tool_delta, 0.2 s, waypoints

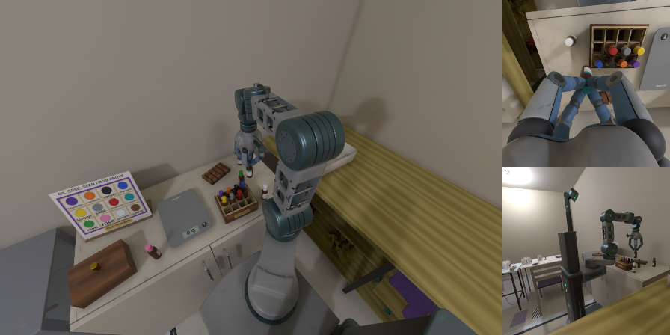R -9 500 533, 0 100 1, -95 0 30, 11, tips 0 -15 156, 15 0 157, 0 16 157, -15 0 157. Base. Camera 711, 0 71 70, 100 0 0

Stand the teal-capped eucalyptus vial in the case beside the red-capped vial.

R544496501500501500489t500525484i463500471m500462471r537500471 B500500500
